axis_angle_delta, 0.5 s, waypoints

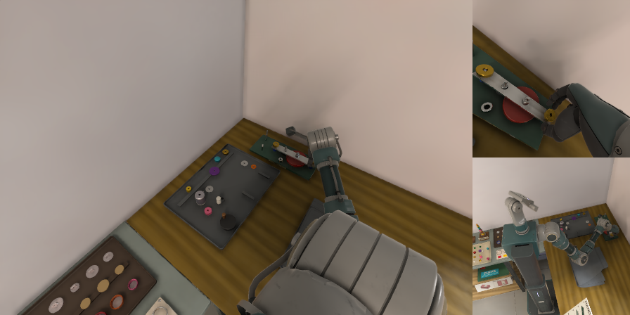R 276 -660 59, -1 -1 -100, 18 -98 1, 36, tips 15 22 124, 23 72 125, 6 73 125, -10 41 62, -22 41 55. Base. Head -46 48. Camera 106 -62 683, 47 -48 -75, -72 -70 0

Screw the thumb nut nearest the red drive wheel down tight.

position: -0.1 -0.1 0.0; rotation: 0.00 0.00 1.00 62.4; gripper: 3.1; thumb: 0.0 0.3 0.0; index: 0.0 -0.2 0.0; middle: 0.0 -0.2 0.0; ring: 0.0 0.0 0.4; little: 0.1 -0.1 0.4
base: 0.0 0.0 0.0
